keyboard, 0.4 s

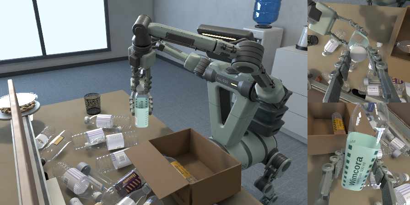R -49 466 913, 8 50 -86, -100 -1 -9, 57. L -44 336 864, -4 94 34, 77 24 -59, 39. Camera 1388, 0 43 91, 100 0 0

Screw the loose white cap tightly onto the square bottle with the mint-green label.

R> x6 L> a1 k1 e44 j16 x11
